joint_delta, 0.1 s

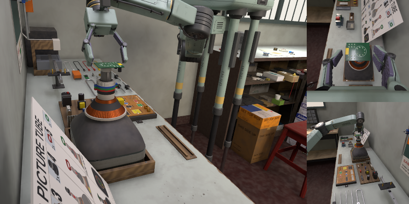R joints -43 114 83 78 110 110 -96, 842 157 1063, 24 63 -74, 94 -35 1, 84. Torso joints 591. Base. Camera 1225 696 1209, -68 -63 -38, -70 71 8

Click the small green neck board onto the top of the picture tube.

R512508474538484538474507
